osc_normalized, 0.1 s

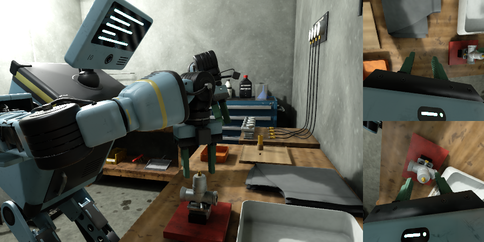R 559 -93 143, 2 0 -100, 74 67 2, 56. L 558 161 222, 32 -6 -94, -18 -98 1, 44. Base. Camera 760 -640 376, -40 90 -18, 91 40 -3

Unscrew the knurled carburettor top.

[0.002, -0.001, -0.061, 0.002, 0.004, 0.000, -0.03, 0.000, 0.000, 0.000, 0.000, 0.000, 0.000, 0.21, 0.000, 0.000, 0.000]
